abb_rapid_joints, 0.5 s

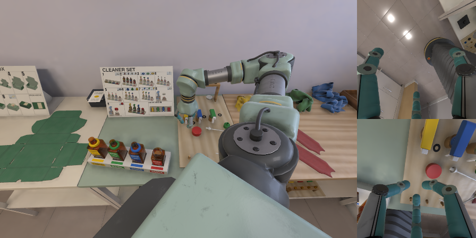R joints 75 87 -91 120 -127 92 -16, 323 -458 127, -2 -1 -100, -93 -38 3, 29, tips 0 -24 146, 19 11 146, -19 11 145. L joints 132 85 -106 124 -127 142 -74, 304 429 349, 0 0 -100, 50 -87 0, 142, tips 0 82 147, 71 -41 147, -71 -41 147. Torso joints 425. Base. Head -52 47. Camera 72 -63 659, 41 -53 -74, -79 -61 0
T_ROB_R: MoveAbsJ [74.6,87.1,-91.2,119.8,-126.6,92.4,-15.9], vmax, fine, tool0;
T_ROB_R: g_MoveTo 29.4;
T_ROB_R: Set_thumb [0.0,-24.2,145.6];
T_ROB_R: Set_index [18.9,10.8,145.5];
T_ROB_R: Set_middle [-19.2,11.0,145.3];
T_ROB_L: MoveAbsJ [132.5,85.4,-105.8,123.9,-127.0,141.9,-74.1], vmax, fine, tool0;
T_ROB_L: g_MoveTo 142.1;
T_ROB_L: Set_thumb [0.0,82.0,146.6];
T_ROB_L: Set_index [71.1,-41.0,146.5];
T_ROB_L: Set_middle [-71.1,-41.0,146.5];
Set_torso [424.9];
Set_base [0.0,0.0,0.0];
Set_head [-52.1,47.3];

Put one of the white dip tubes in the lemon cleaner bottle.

T_ROB_R: MoveAbsJ [66.1,98.5,-93.3,112.9,-120.3,77.9,-94.5], vmax, fine, tool0;
T_ROB_R: g_MoveTo 16.0;
T_ROB_R: Set_thumb [0.0,-19.1,145.4];
T_ROB_R: Set_index [14.1,8.2,144.2];
T_ROB_R: Set_middle [-14.4,8.7,144.2];
T_ROB_L: MoveAbsJ [132.4,85.3,-105.9,123.8,-127.0,141.9,-74.0], vmax, fine, tool0;
Set_base [0.1,0.0,0.0];
Set_head [-51.9,47.3];
